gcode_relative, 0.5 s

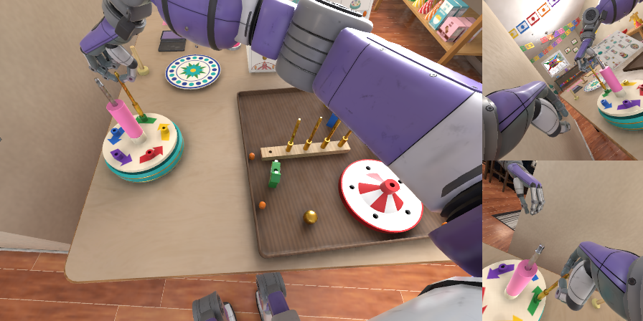R 627 123 912, 4 9 -100, 40 91 10, 0, tips 17 35 106, 19 53 108, 6 44 64, -10 42 57. L 519 362 909, 43 -24 -87, -76 42 -50, 10, tips 15 -34 125, 21 -60 126, 4 -59 125, -12 -60 122. Base. Head -18 59. Camera 174 -21 1205, 48 -16 -86, -31 -95 0

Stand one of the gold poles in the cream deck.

T1 G91 G1 X-0.1 Y0.0 Z-8.7
T2 G91 G1 X0.0 Y0.0 Z0.0 A0.0 B0.0 C0.0 S10.5
